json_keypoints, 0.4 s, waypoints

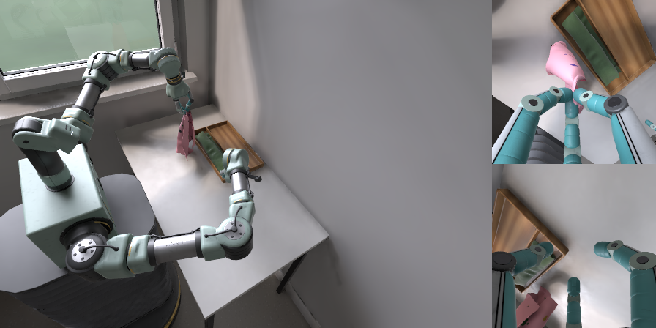R 577 -54 916, 25 29 -93, -94 -16 -30, 58, tips 0 -37 147, 32 18 146, -32 18 147. L 509 298 1059, 21 -2 -98, 97 -14 21, 2, tips 0 7 146, 8 -6 147, -6 -7 146. Base. Camera 164 -623 1788, 42 53 -73, 85 -52 11
{"right": {"points": [547.1, -88.2, 1027.1, 613.4, -47.5, 927.8, 540.5, -60.2, 904.3], "thumb": [0.0, -37.2, 146.7], "index": [31.8, 18.3, 146.4], "middle": [-31.7, 18.1, 147.0]}, "left": {"points": [483.8, 300.4, 1176.3, 519.2, 296.1, 1061.2, 498.1, 299.1, 1056.7], "thumb": [0.0, 7.5, 146.5], "index": [7.9, -5.7, 146.8], "middle": [-6.4, -7.0, 146.4]}, "base": [0.0, 0.0, 0.000]}

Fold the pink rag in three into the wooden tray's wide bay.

{"right": {"points": [513.6, -109.2, 1025.5, 586.7, -37.5, 951.9, 521.4, -53.8, 912.5], "thumb": [0.0, -37.3, 146.7], "index": [32.2, 18.2, 147.1], "middle": [-32.1, 18.2, 147.1]}, "left": {"points": [480.9, 238.8, 1221.1, 523.0, 236.8, 1108.3, 502.2, 235.0, 1102.6], "thumb": [0.0, -6.2, 139.2], "index": [-9.8, 5.2, 135.6], "middle": [8.6, 4.6, 136.2]}, "base": [-0.1, 0.3, 0.000]}
